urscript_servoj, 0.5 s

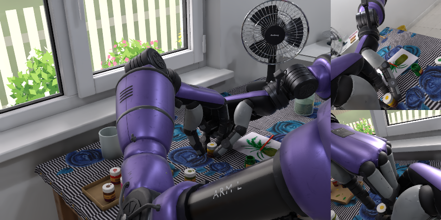R joints 53 40 -72 108 37 -35 85, 732 -6 26, -6 73 -68, 100 9 0, 7, tips 28 57 217, 28 103 219, 11 79 109, -18 75 98, -39 74 89. L joints 50 14 -39 84 75 -86 -53, 732 11 45, -1 -12 -99, 13 98 -12, 22, tips 26 -51 218, 27 -121 220, 11 -76 130, -18 -70 116, -37 -69 104. Torso joints 403. Camera 19 739 610, 72 -57 -40, -64 -77 -5
servoj([0.9282, 0.6994, -1.2589, 1.8796, 0.6454, -0.6072, 1.4894]) # right
rq_move(244) # right
set_thumb([0.028, 0.057, 0.217]) # right
set_index([0.028, 0.103, 0.219]) # right
set_middle([0.011, 0.079, 0.109]) # right
set_ring([-0.018, 0.075, 0.098]) # right
set_little([-0.039, 0.074, 0.089]) # right
servoj([0.8813, 0.2386, -0.6794, 1.4652, 1.3070, -1.5042, -0.9207]) # left
rq_move(222) # left
set_thumb([0.026, -0.051, 0.218]) # left
set_index([0.027, -0.121, 0.220]) # left
set_middle([0.011, -0.076, 0.130]) # left
set_ring([-0.018, -0.070, 0.116]) # left
set_little([-0.037, -0.069, 0.104]) # left
set_torso([0.403])

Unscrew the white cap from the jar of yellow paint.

servoj([0.9280, 0.6975, -1.2621, 1.8760, 0.6456, -0.6092, 1.4871]) # right
rq_move(255) # right
set_thumb([0.031, 0.091, 0.205]) # right
set_index([0.033, 0.071, 0.206]) # right
set_middle([0.011, 0.079, 0.108]) # right
set_ring([-0.018, 0.075, 0.097]) # right
set_little([-0.038, 0.073, 0.089]) # right
servoj([0.8830, 0.2377, -0.6804, 1.4628, 1.3068, -1.5055, -0.9207]) # left
rq_move(235) # left
set_thumb([0.026, -0.060, 0.218]) # left
set_index([0.026, -0.122, 0.219]) # left
set_ring([-0.018, -0.071, 0.115]) # left
set_little([-0.037, -0.069, 0.105]) # left
